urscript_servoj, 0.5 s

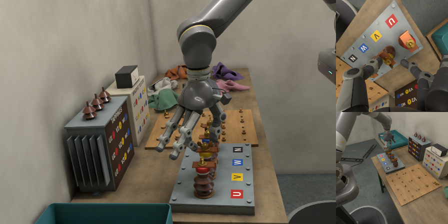R joints -40 46 -5 78 -14 66 -26, 587 390 157, 0 0 -100, 73 68 0, 48, tips 0 -38 176, 30 125 157, 0 34 178, -30 125 157. Torso joints 797. Camera 546 1253 573, 14 -93 -35, -99 -11 -10
servoj([-0.6900, 0.8104, -0.0814, 1.3556, -0.2467, 1.1474, -0.4624])
rq_move(174)
set_thumb([0.000, -0.038, 0.176])
set_index([0.030, 0.125, 0.157])
set_middle([0.000, 0.034, 0.178])
set_ring([-0.030, 0.125, 0.157])
set_torso([0.797])

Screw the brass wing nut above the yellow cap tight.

servoj([-0.6668, 0.7877, -0.0636, 1.3951, -0.2564, 1.1255, -0.5325])
rq_move(193)
set_thumb([0.000, -0.029, 0.176])
set_index([0.030, 0.124, 0.157])
set_middle([0.000, 0.026, 0.178])
